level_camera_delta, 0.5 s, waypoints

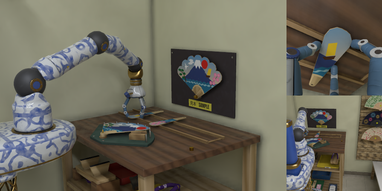R -43 453 1847, 1 100 -1, -52 1 86, 72, tips 0 -40 147, 40 23 147, -40 23 146. Base. Camera 473, -1 19 98, 100 3 0

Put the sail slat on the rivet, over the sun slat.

R499491499500500500496t500505499i500500500m500500500 B500500500
